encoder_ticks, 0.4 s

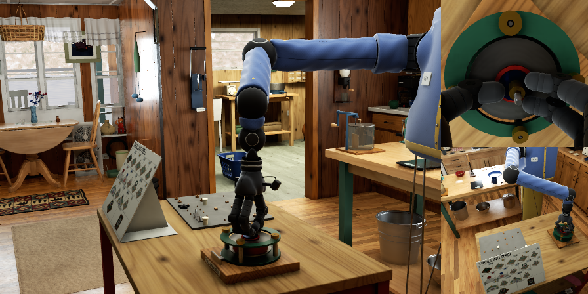R joints 93 11 -109 92 -67 0 121, 759 106 932, 5 7 -100, 65 76 9, 20, tips 0 -22 158, 15 21 160, -15 20 160. Torso joints 809. Base. Camera 1013 1394 1396, -13 -98 -17, -99 14 -3
3101,2175,807,3091,1287,2045,3423,20,0,-22,158,15,21,160,-15,20,160,809,0,0,2048

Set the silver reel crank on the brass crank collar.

3119,2197,826,3110,1267,2060,3437,20,0,-22,159,15,20,160,-15,21,160,809,0,0,2048
